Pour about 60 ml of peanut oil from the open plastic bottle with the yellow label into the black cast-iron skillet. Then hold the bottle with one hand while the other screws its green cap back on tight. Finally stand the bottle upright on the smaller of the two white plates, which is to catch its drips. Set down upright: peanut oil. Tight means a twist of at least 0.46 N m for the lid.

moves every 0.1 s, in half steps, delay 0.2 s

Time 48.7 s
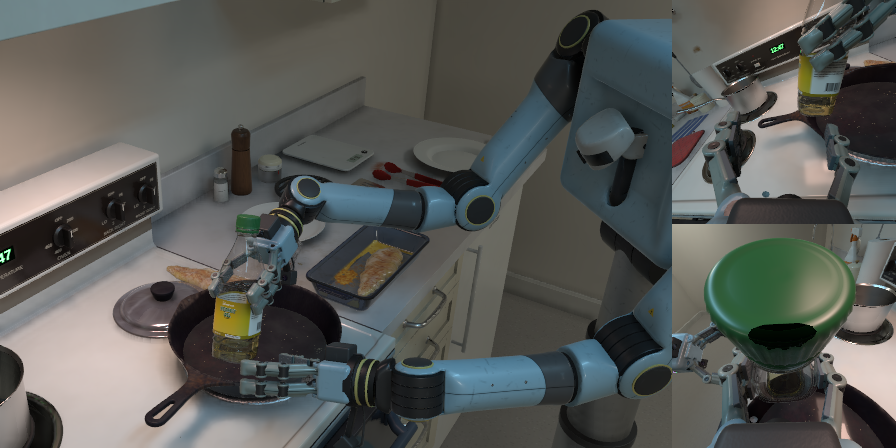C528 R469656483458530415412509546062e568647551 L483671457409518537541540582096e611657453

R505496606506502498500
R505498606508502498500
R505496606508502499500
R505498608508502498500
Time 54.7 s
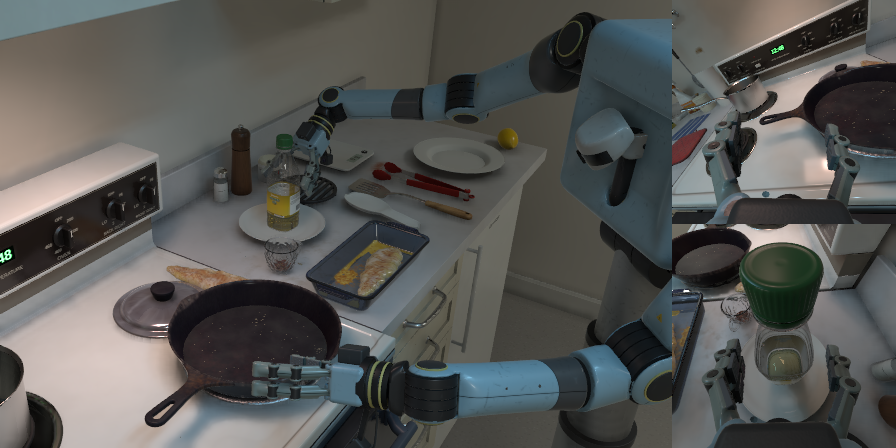C528 R481676626453560436419498558096e578625631 L486670455409518537541540582096e615658452

R533460544
R526468534
R516480522
R507488510
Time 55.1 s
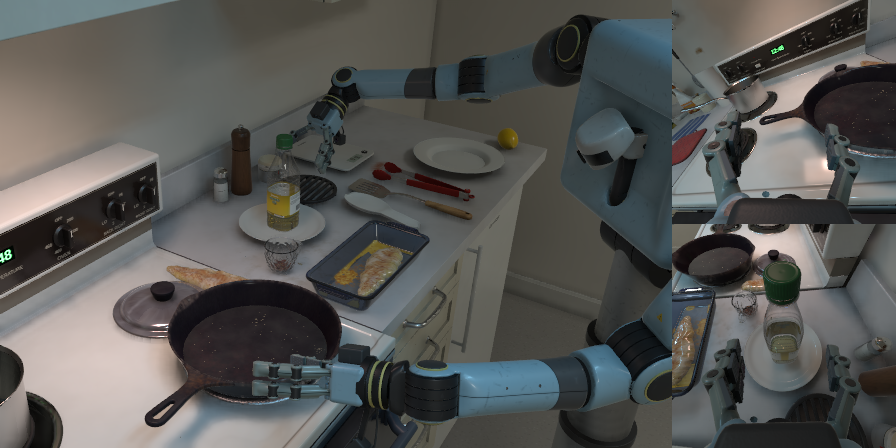C528 R488667636453560436419499558096e586615642 L486670455409518537541540582096e615658452

R503494503
hold
hold
hold
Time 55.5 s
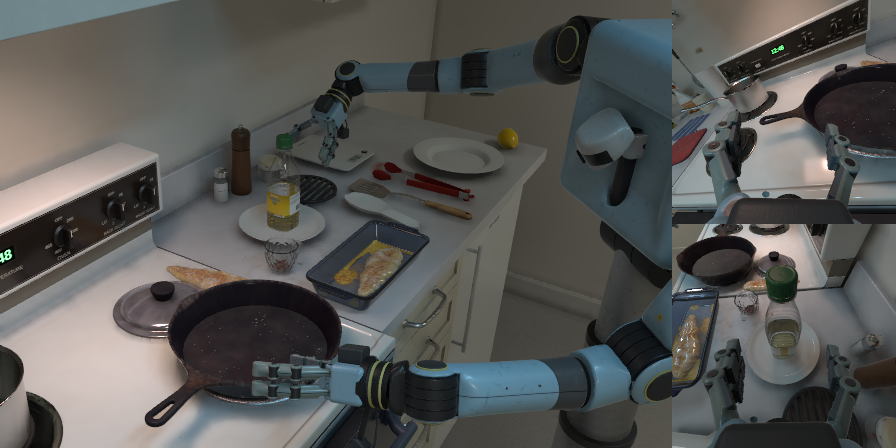C528 R489666638453560435419499558096e587613643 L486670455409518537541540582096e615658452

hold
hold
hold
hold
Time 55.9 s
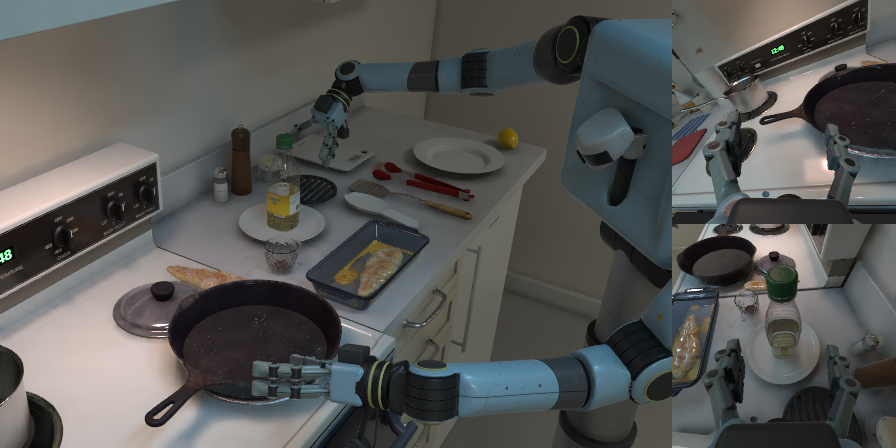C528 R489666638453560435419499558096e587613643 L486670455409518537541540582096e615658452

hold
hold
hold
hold
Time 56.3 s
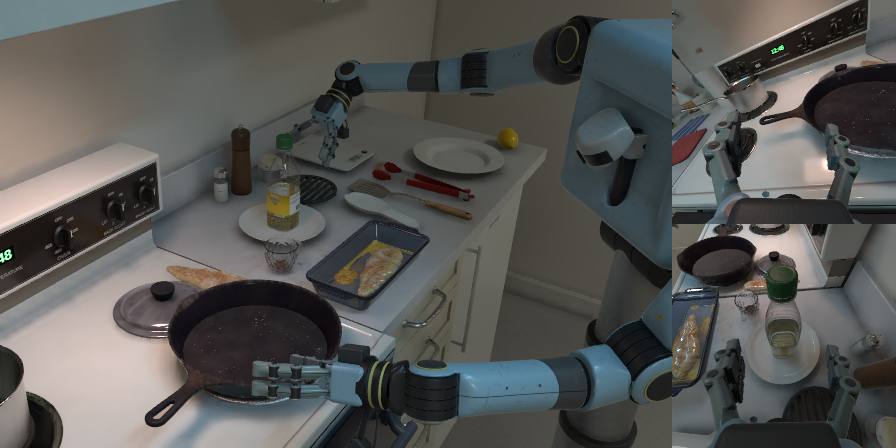C528 R489666638453560435419499558096e587613643 L486670455409518537541540582096e615658452

hold
hold
hold
hold
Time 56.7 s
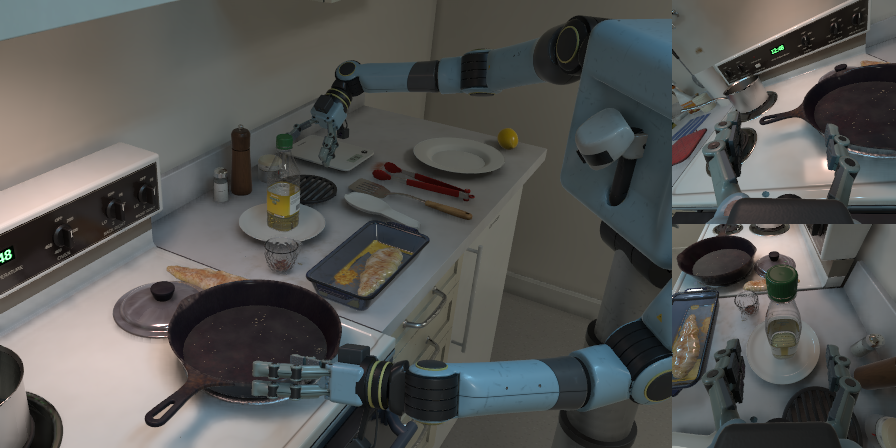C528 R489666638453560435419499558096e587613643 L486670455409518537541540582096e615658452

done
